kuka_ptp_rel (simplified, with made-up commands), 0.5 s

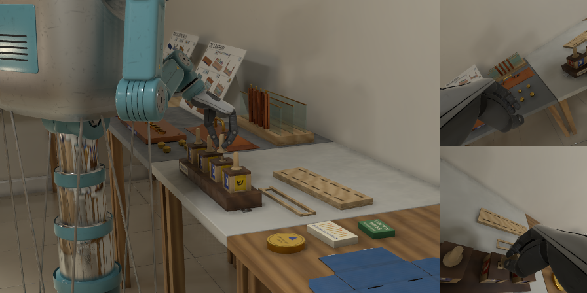R joints -20 11 -25 127 -39 -98 80, 259 -245 132, 1 -2 -100, 50 -87 3, 4, tips 16 37 124, 21 56 125, 4 55 125. L joints -18 72 -11 130 43 -38 32, 338 285 217, 0 -15 -99, -94 34 -5, 12, tips 15 -33 124, 21 -60 126, 4 -61 125. Torso joints 438. Base. Camera -1142 -1380 553, 75 61 -23, 63 -78 -3

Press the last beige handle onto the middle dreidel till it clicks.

R: PTP_REL {A1 -0.12, A2 -0.11, A3 0.30, A4 -1.99, A5 0.38, A6 1.65, A7 0.99}
R: GRIP(0.0)
L: GRIP(11.9)
